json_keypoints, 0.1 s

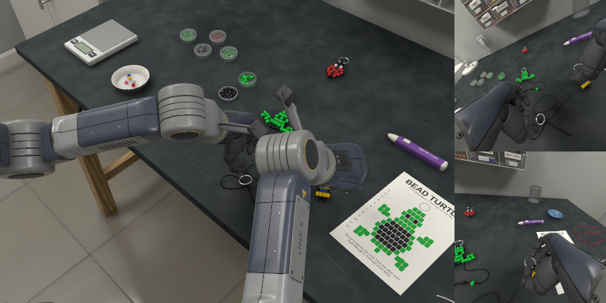R 612 -63 57, 24 36 -90, 83 -56 0, 11, tips 18 29 107, 18 64 108, 6 45 66, -10 42 58, -21 40 53. L 533 64 48, 4 -16 -99, -94 -35 1, 7, tips 17 -31 106, 18 -64 108, 6 -43 74, -10 -40 66, -22 -39 60. Camera 130 -332 711, 45 49 -75, 71 -70 -4
{"right": {"points": [583.0, -105.9, 165.5, 598.9, -54.1, 57.4, 624.4, -71.2, 57.3], "thumb": [17.7, 28.5, 106.6], "index": [17.9, 63.9, 108.2], "middle": [6.3, 44.6, 66.1], "ring": [-10.1, 41.9, 58.3], "little": [-21.2, 40.4, 53.2]}, "left": {"points": [527.9, 82.2, 166.4, 520.5, 58.8, 48.1, 546.2, 68.4, 47.8], "thumb": [17.2, -31.0, 106.3], "index": [17.7, -63.6, 107.6], "middle": [6.5, -43.2, 73.8], "ring": [-9.8, -40.0, 65.8], "little": [-21.6, -39.2, 59.9]}}

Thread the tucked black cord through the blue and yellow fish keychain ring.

{"right": {"points": [575.1, -122.0, 165.9, 585.0, -67.3, 58.7, 609.1, -78.8, 58.4], "thumb": [17.0, 30.4, 105.0], "index": [18.6, 59.1, 106.1], "middle": [6.3, 44.6, 66.3], "ring": [-10.2, 42.4, 57.9], "little": [-21.5, 40.9, 52.6]}, "left": {"points": [527.0, 64.1, 160.2, 519.1, 45.6, 41.1, 543.7, 58.5, 40.7], "thumb": [17.2, -30.9, 106.3], "index": [17.9, -63.7, 108.1], "middle": [6.4, -43.3, 73.8], "ring": [-9.8, -39.9, 65.8], "little": [-21.4, -39.2, 60.0]}}
